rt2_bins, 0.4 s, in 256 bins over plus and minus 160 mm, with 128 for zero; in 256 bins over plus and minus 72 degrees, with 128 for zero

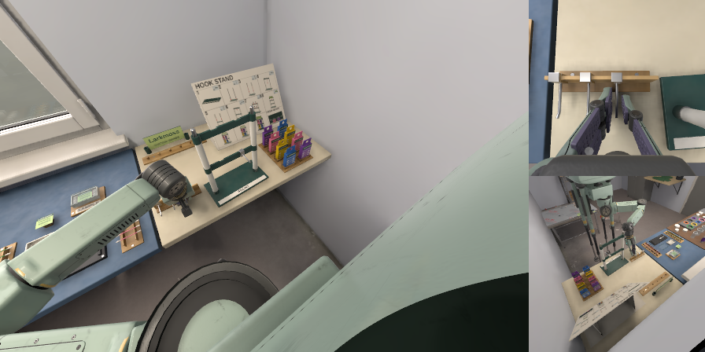R 668 9 37, 41 -1 -91, -1 -100 0, 15. Base. Camera 219 -42 591, 53 -35 -77, -56 -83 0

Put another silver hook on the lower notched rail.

0 129 128 126 128 128 128 223 128 128 128
